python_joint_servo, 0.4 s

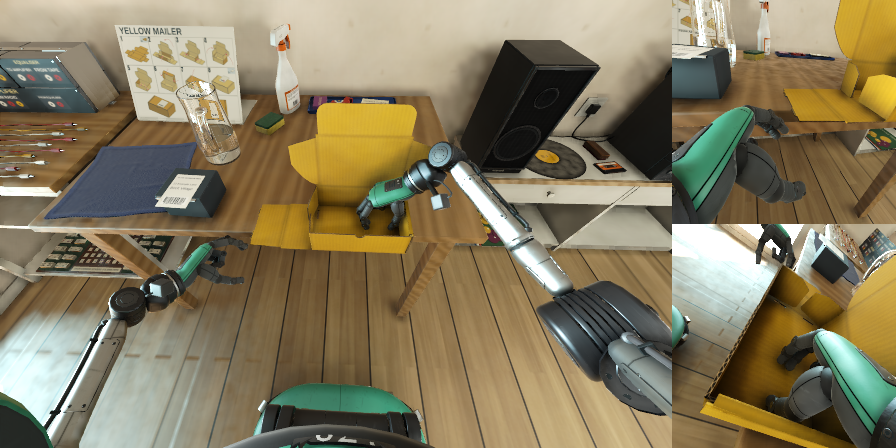R joints 48 22 -36 75 72 -81 -58, 531 -81 768, -7 2 -100, 9 100 1, 44, tips 16 17 125, 24 77 125, 6 75 125, -10 40 66, -22 39 59. L joints -16 20 15 105 86 -42 -22, 432 260 721, 26 -69 -67, -96 -13 -24, 69, tips 15 -5 124, 24 -88 125, 7 -89 125, -10 -41 66, -22 -39 59. Torso joints 219. Base. Head 3 43. Camera 145 5 1261, 61 4 -79, 5 -100 -1
right.servo_j([0.839, 0.388, -0.628, 1.309, 1.256, -1.421, -1.013])
right.gripper.move(0.044)
right.move_thumb(0.016, 0.017, 0.125)
right.move_index(0.024, 0.077, 0.125)
right.move_middle(0.006, 0.075, 0.125)
right.move_ring(-0.010, 0.040, 0.066)
right.move_little(-0.022, 0.039, 0.059)
left.servo_j([-0.284, 0.352, 0.268, 1.827, 1.497, -0.732, -0.387])
left.gripper.move(0.069)
left.move_thumb(0.015, -0.005, 0.124)
left.move_index(0.024, -0.088, 0.125)
left.move_middle(0.007, -0.089, 0.125)
left.move_ring(-0.010, -0.041, 0.066)
left.move_little(-0.022, -0.039, 0.059)
torso.move(0.219)
base.move(0.000, 0.000, 0.000)
head.move(0.050, 0.757)

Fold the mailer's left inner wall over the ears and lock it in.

right.servo_j([0.832, 0.379, -0.633, 1.276, 1.256, -1.412, -1.033])
right.gripper.move(0.050)
right.move_thumb(0.016, 0.015, 0.125)
right.move_middle(0.007, 0.083, 0.127)
right.move_ring(-0.010, 0.040, 0.065)
right.move_little(-0.021, 0.039, 0.059)
left.servo_j([-0.255, 0.415, 0.207, 1.939, 1.364, -0.772, -0.194])
left.move_thumb(0.016, -0.004, 0.124)
left.move_index(0.023, -0.088, 0.125)
left.move_little(-0.021, -0.038, 0.059)
